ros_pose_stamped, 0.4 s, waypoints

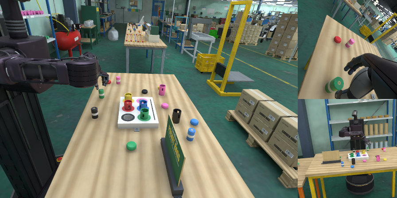R 313 168 937, 0 0 -100, 34 94 0, 46, tips 12 10 105, 20 68 105, 5 68 106, -8 34 55, -18 34 49. Base. Camera 621 -672 1343, -3 88 -48, 100 7 7
pose: {position: {x: 0.3130, y: 0.1684, z: 0.9371}, orientation: {x: 0.175, y: 0.985, z: -0.002, w: 0.000}}
gripper: {position: 0.0457}
thumb: {thumb_x: 0.0124, thumb_y: 0.0098, thumb_z: 0.1047}
index: {index_x: 0.0200, index_y: 0.0682, index_z: 0.1053}
middle: {middle_x: 0.0049, middle_y: 0.0680, middle_z: 0.1056}
ring: {ring_x: -0.0083, ring_y: 0.0342, ring_z: 0.0551}
little: {little_x: -0.0184, little_y: 0.0335, little_z: 0.0491}
base: {forward: 0.0000, left: 0.0000, turn_left: 0.000}

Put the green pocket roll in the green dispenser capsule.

pose: {position: {x: 0.3131, y: 0.1680, z: 0.9119}, orientation: {x: 0.175, y: 0.985, z: -0.001, w: 0.000}}
gripper: {position: 0.0301}
thumb: {thumb_x: 0.0125, thumb_y: 0.0174, thumb_z: 0.1047}
index: {index_x: 0.0200, index_y: 0.0594, index_z: 0.1053}
middle: {middle_x: 0.0049, middle_y: 0.0585, middle_z: 0.1050}
ring: {ring_x: -0.0084, ring_y: 0.0342, ring_z: 0.0552}
little: {little_x: -0.0176, little_y: 0.0328, little_z: 0.0499}
